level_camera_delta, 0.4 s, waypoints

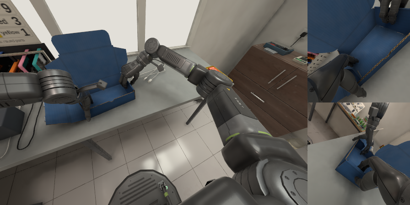R -99 395 414, -23 97 1, -80 -18 -57, 9, tips 16 39 121, 24 63 125, 7 63 125, -10 43 56, -22 42 51. L -252 419 260, 3 99 -17, 41 -16 -90, 96, tips 6 5 123, 21 -103 125, 3 -109 124, -11 -100 123, -28 -103 103. Base. Head -24 40. Camera 445, 8 79 61, 100 -9 0

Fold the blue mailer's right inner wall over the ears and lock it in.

R500499499498500503491t503528485i498483494m498482491r500500500l500500501 L501504499497501500497t500499500i500498499m498504502r503500500l500499500 B500500500
